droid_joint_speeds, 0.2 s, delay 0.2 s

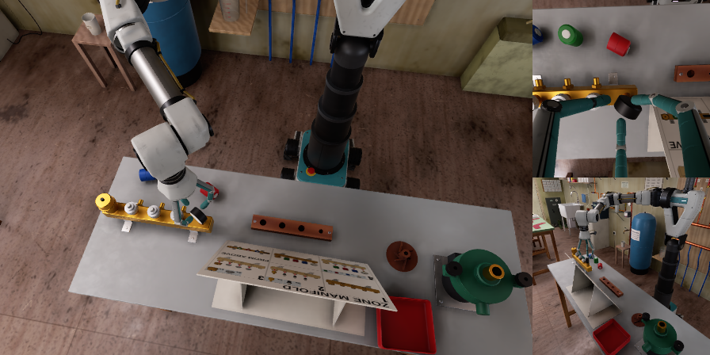R joints 83 62 -97 104 83 -78 -15, 552 -362 141, 0 0 -100, 51 86 0, 37, tips 0 -25 200, 21 12 200, -22 12 200. Torso joints 471. Base. Camera 825 -108 947, -44 -9 -89, -18 98 -2

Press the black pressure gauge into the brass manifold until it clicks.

[-0.02, 0.00, 0.00, 0.00, -0.02, 0.03, 0.03, 0.88, 0.000, 0.017, 0.000, -0.017, -0.010, 0.000, 0.011, -0.009, 0.000, 0.000, 0.000, 0.000, 0.00]
